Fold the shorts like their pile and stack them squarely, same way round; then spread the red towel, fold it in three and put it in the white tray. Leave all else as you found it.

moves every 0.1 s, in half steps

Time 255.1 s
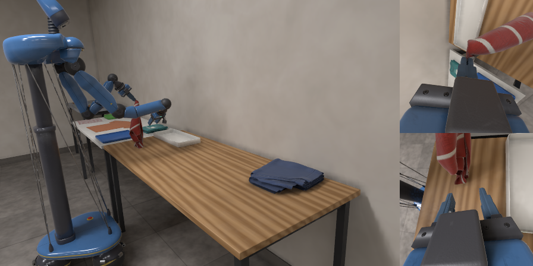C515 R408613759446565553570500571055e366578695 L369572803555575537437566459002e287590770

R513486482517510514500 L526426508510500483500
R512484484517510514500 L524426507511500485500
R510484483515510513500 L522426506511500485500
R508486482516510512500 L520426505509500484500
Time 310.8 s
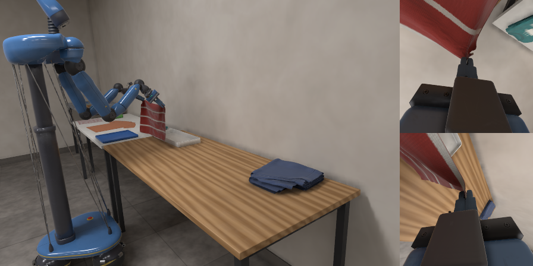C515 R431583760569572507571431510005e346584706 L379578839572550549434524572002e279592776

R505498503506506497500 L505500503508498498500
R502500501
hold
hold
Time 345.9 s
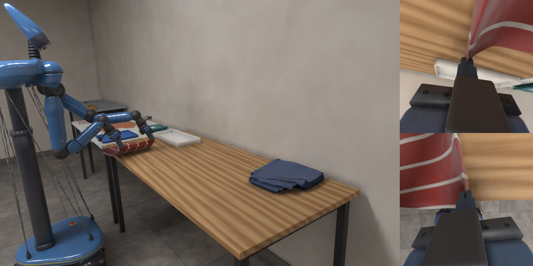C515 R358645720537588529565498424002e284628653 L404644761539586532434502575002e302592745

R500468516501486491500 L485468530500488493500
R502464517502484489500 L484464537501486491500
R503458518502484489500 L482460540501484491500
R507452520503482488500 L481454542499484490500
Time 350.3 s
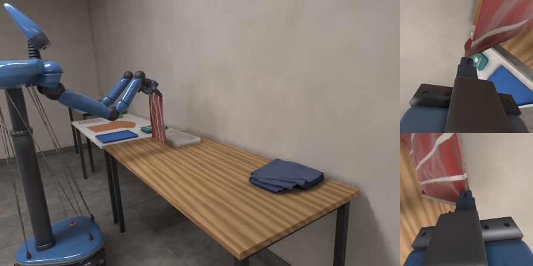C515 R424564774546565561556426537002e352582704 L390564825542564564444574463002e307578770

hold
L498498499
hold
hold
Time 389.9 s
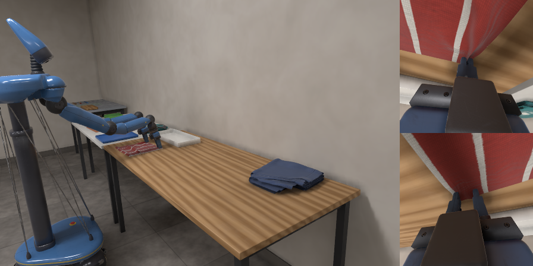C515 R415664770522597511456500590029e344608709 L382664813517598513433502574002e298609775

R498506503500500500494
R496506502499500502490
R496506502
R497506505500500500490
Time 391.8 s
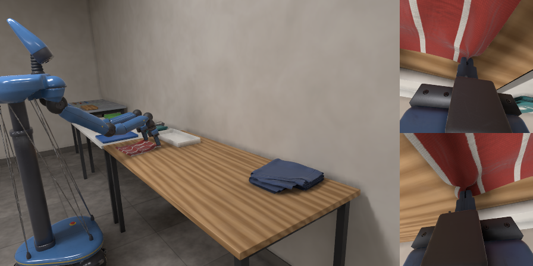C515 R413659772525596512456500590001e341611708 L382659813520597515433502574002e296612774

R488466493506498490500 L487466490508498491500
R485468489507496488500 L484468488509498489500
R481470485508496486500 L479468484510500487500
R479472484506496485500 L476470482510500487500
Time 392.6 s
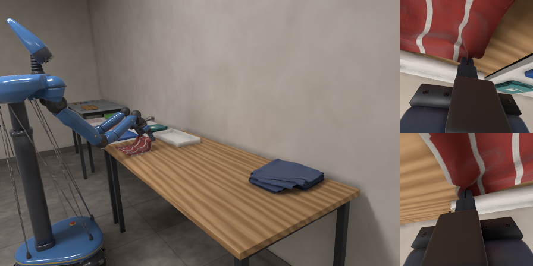C515 R405646765544587524452500588001e328628698 L372646805538588529432505574002e282629765

R482490487508498486500 L478490485510500487500
R481492485508500486500 L478490485510500487500
R481490485506500485500 L481490485510500487500
R481492485506500485500 L481492485510500487500
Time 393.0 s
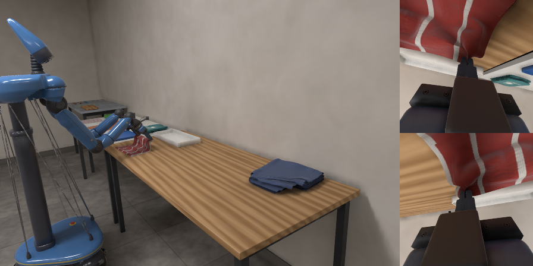C515 R400644762553579530451500587001e321634692 L368644802546581535433506574002e274635761

R482492487508500486500 L479492484510500487500
R482492487508500486500 L479494484510500487500
R482494487508500486500 L480494486510500487500
R482496487507500488500 L482494487509500489500
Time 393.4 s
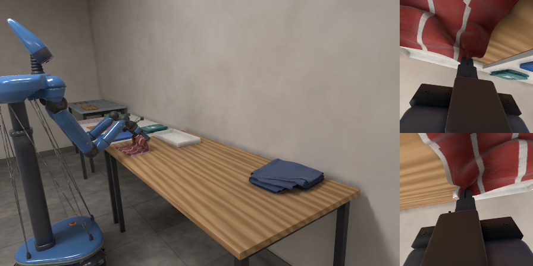C515 R397642759560572534451500587001e314639686 L364642799553574541433507574002e265640757

R485496489506500490500 L485494489508500491500
R487496490505500491500 L489496491507500492500
R491496492504500493500 L491500492504500493500
R493498496503500495500 L494500494503500495500
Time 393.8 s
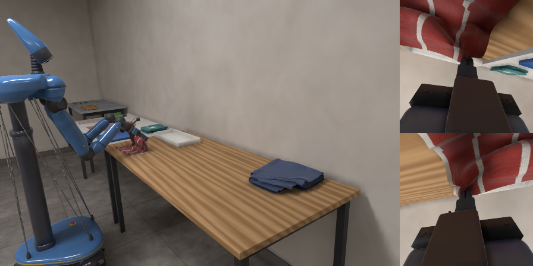C515 R393641757566566537451500587001e310642682 L361641797558568545434507575002e259642754

L497500498
hold
hold
hold
hold
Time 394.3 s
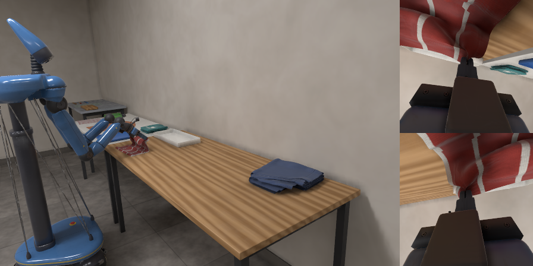C515 R393641756567564537451500587001e309642681 L360641796559567545434508575002e258643754

R498500496501500498500 L497498498501500498500
R494500494503500495500 L493500496502500497500
R491500492504498493500 L491502492504500493500
R487500490505498491500 L487502490507500492500
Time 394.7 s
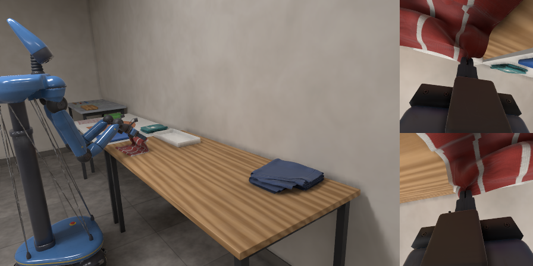C515 R392641755569561539451500587001e307643679 L359642795561563547434508575002e256644753

R485504489506500490500 L483502490508500491500
R484506488507500488500 L482504487509500489500
R482508487507500488500 L480508486509500489500
R481508485508500486500 L479508488509500489500
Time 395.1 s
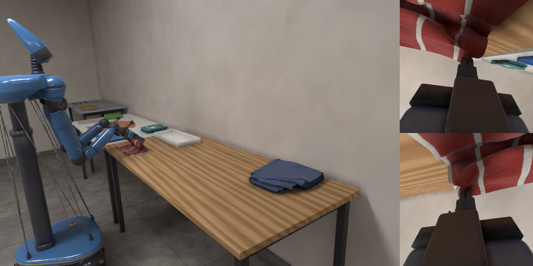C515 R388643752574552542451500587001e300646672 L354643792566555551435509575002e247646750

R481510485508500486500 L480510486509500489500
R480512486507500488500 L480510486510500487500
R482510487507500488500 L482512487510500487500
R481512485505500487500 L480514486509500489500
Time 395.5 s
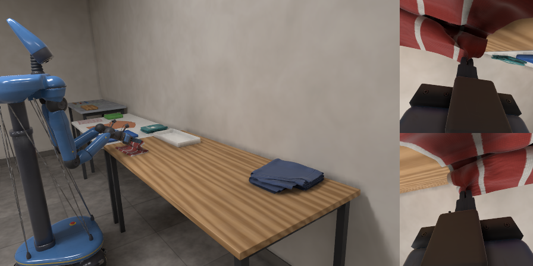C515 R384645750578543544451499587001e293647663 L351645790570546554435509576002e236648748

R481516485505500487500 L479514488509500489500
R480518486507500488500 L480516486509500489500
R480520486507500488500 L478520485507500488500
R481522485507500488500 L478522485507502488500
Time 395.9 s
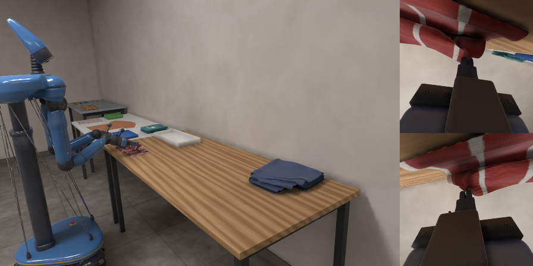C515 R380649746582533546451500587001e287648655 L346649787574536557436510576002e226648747

R483522486507500488500 L482522487508502491500
R484518488506498490500 L485520489507500492500
R489516491504498493500 L489516491506500494500
R492512493502500497500 L492510493503500495500
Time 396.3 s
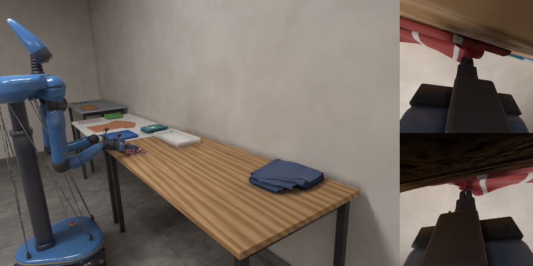C515 R376653743584525548451500587001e284647649 L343653784576529558437510577002e219647746

R497506498501500498500 L495506497
hold
hold
hold
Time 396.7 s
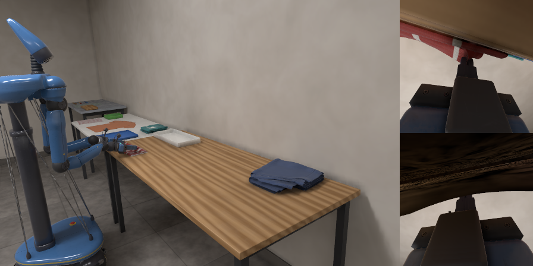C515 R376654743584524548451500587001e283647648 L342654784576528558437510577002e218647746

hold
hold
hold
R498498499501500498500 L500498500501500498500
R499494497503500495500 L497494501505500496500
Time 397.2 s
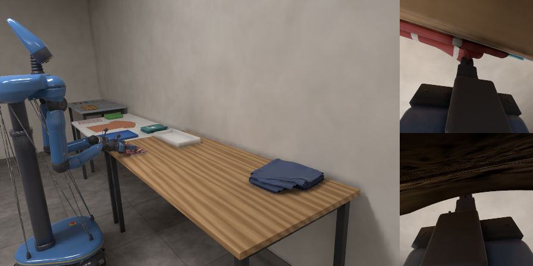C515 R376654743585524548451500587001e283647648 L342654784576527558437510577002e218647746

R499492497505500491500 L496492500507502492500
R498488496507502488500 L497488498507502488500
R498484496508500486500 L495486497510502487500
R498484496509500484500 L495486497511504485500
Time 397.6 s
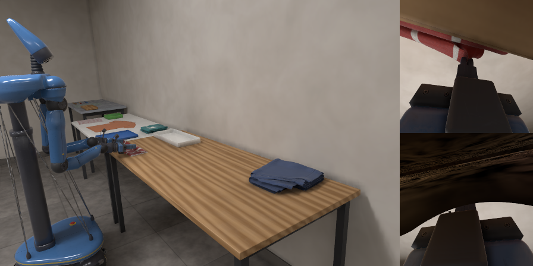C515 R376651742587512549451499587001e282647646 L341651783579516559440510579002e215647746

R498486496509500484500 L495484497511504485500
R497488498506500485500 L496486500510502487500
R497490498504500489534 L496490500508500491533
R498494499503500495500
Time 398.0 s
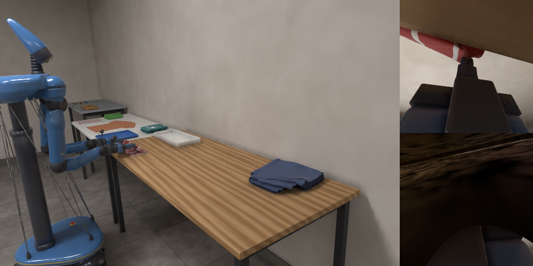C515 R375649742587502549451500587001e282647645 L340649783581505558442510580002e213646746

L498498499501500498500
hold
hold
hold
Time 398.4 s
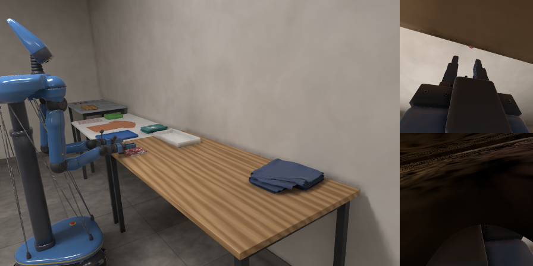C515 R375648742587502549451500587035e282647645 L340649783581505558442511581035e212646746

hold
hold
R497498498
R488498493498498503500 L489498496498502503500
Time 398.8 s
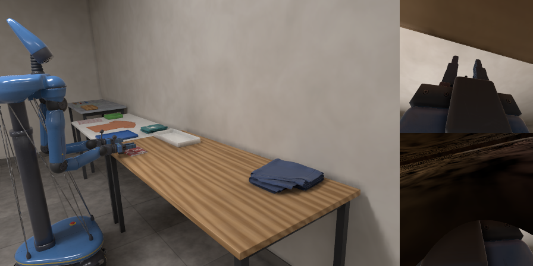C515 R374648742587502549451500587035e281647645 L340649783581505558442511581035e212646746

R480498486496494507500 L478496490496504507500
R471494479496492507500 L468494484495504509500
R465494473495492509500 L463494481495504509500
R463494472494492510500 L461494480492506509500
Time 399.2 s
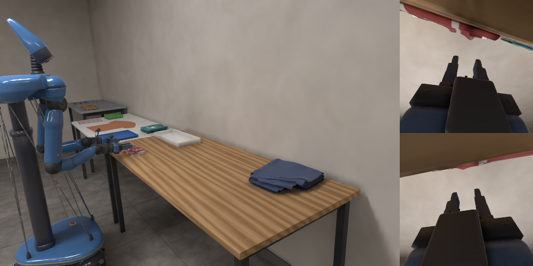C515 R368647736584510554446500584035e277645638 L332647779583513555444510582035e205645747

R465494473492492509500 L462496483492506509500
R469496478493494508500 L467496486495504509500
R478496483496496507500 L475496488496504507500
R489498491 L488498493
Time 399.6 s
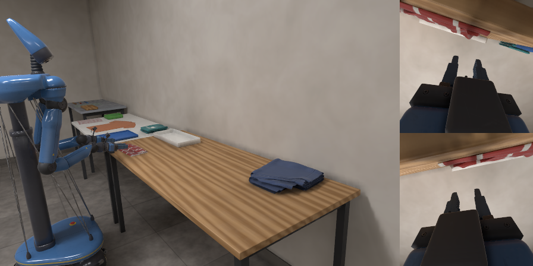C515 R361647732581517557443500582035e273642631 L326647776584520551446510584035e197642747

R498500496499498502500 L497500498
R500500500
hold
hold
hold
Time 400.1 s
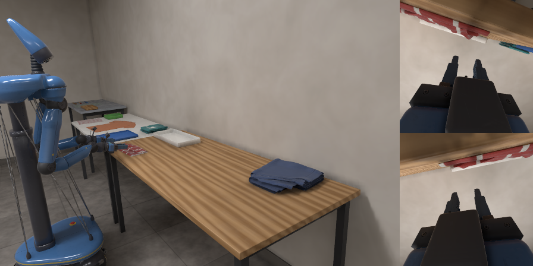C515 R361647732580517557442500581035e272642630 L325647776584520551446510584035e197642748

R500496500 L500496500
R500486500e500486500 L500486500e500486500
R500472500e500470500 L500472500e500470500
R500460500e500460500 L500460500e500460500
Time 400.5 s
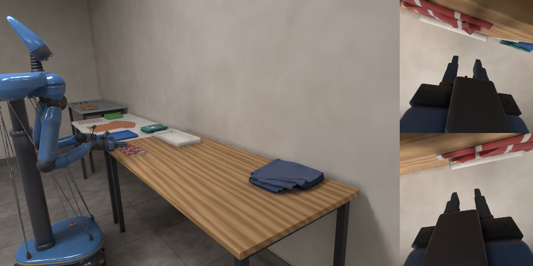C515 R361642732580517557442500581035e272639630 L326642776584520551446510584035e197639748

R500450500e502460501 L500450500e503460499
R500450500e502460501 L500450500e503460499
R500458500e500460500 L500458500e500460500
R500462500e500460500 L500462500e500460500
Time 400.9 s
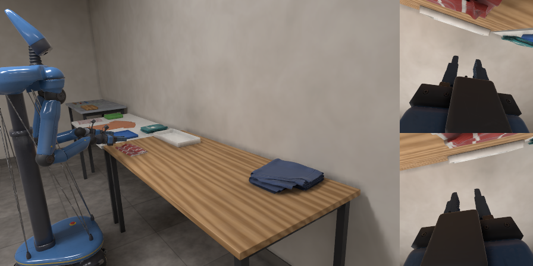C515 R361632732580517557442500581035e272630630 L326632776584520551446510584035e197630748

R500460500e500460500 L500460500e500460500
R500460500e500460500 L500460500e500460500
R500460500e500460500 L500462500e500460500
R500460500e500460500 L500462500e500460500
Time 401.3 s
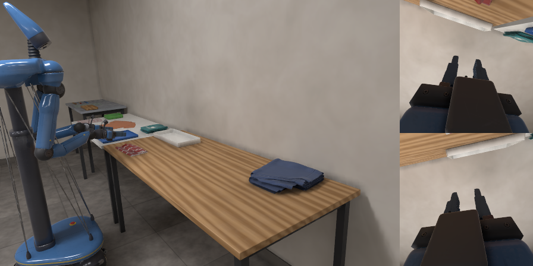C515 R361623732580517557442500581035e272621630 L326623776584520551446510584035e197621748

R500460500e500460500 L500460500e500460500
R500466500e500460500 L500466500e500460500
R500478500e500466500 L500478500e498466499
hold
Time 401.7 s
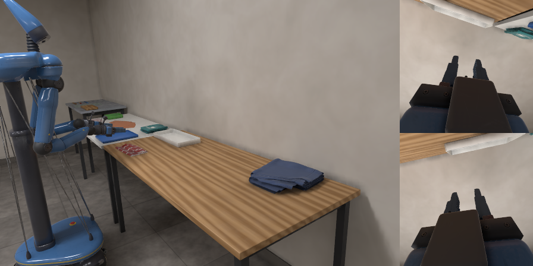C515 R361617732580517557442500582035e272612630 L326617776584520551446510584035e197612748

hold
hold
hold
hold
R502500501501502503465 L502498501497498501465
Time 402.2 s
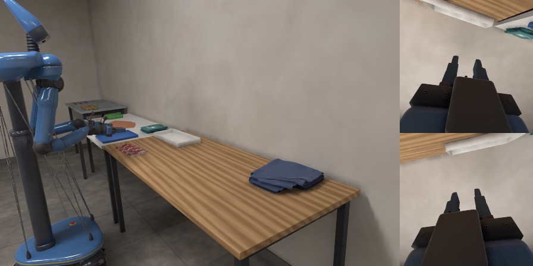C515 R361617732580517557442500582035e272612630 L326617776584520551446510584035e197612748

R503502502501502505500 L502500504495496501500
R505504503501504510500 L504504505492496502500
R507504504502506513500 L507504504487496502500
R509506505503506515500 L507504504485494503500
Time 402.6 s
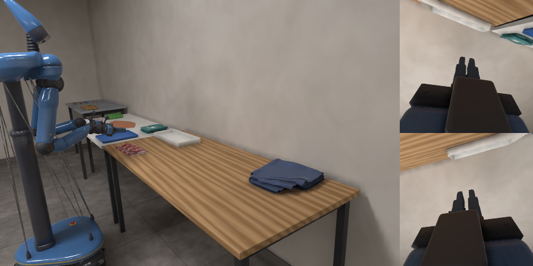C515 R362617732581522555445495583013e274613632 L327618777582525552444515581008e199613747

R510508506503506518500 L509506505484492504500
R511508509504508521500 L509508508481490505500
R513508510505508524500 L509510508478490506500
R515512511506510526500 L512512507475490507500
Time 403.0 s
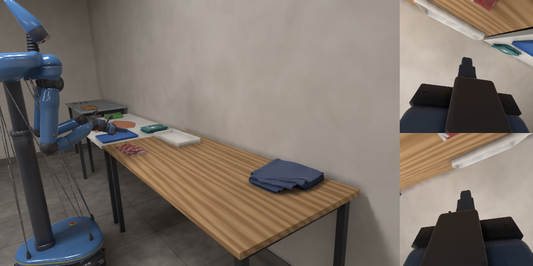C515 R365620734579533551451484586000e277615638 L329619778577535553437525574000e205615747

R515512511505512528500 L514512508474488506500
R515514511504510530500 L514512508474488506500
R515514511504510530500 L514514508473488507500
R512514511505512531500 L514516508473486507500
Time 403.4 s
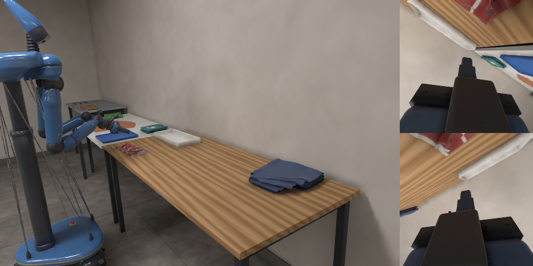C515 R369623737573551546466469589000e282617646 L332623780569552551429537560000e214617746

R512514511505512531500 L514514508473486507500
R514514512504510530500 L515514506473488507500
R514514512505510528500 L515514506472488505500
R512516511506512529500 L512516507472488505500
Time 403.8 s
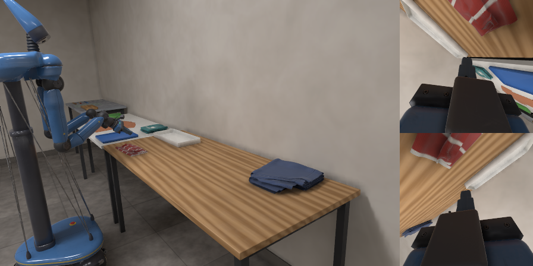C515 R372627740564565542481460590000e288618655 L335626782562565544422545543000e224618746

R512516511505512531500 L512514507473488507500
R511514513505510531500 L515514506473488507500
R511514513505512528500 L516516504473486507500
R512516511501516526500 L515516506476482509500
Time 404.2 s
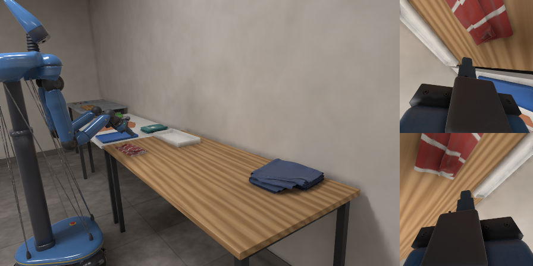C515 R374630743552576539500454589000e294617664 L339630783553577536416547525000e234618748

R513516510497518526500 L512516507480480511500
R513516510493520524500 L512516507480480511500
R513516510493520521500 L512516507479478513500
R513516510494520522500 L512516507480478514500
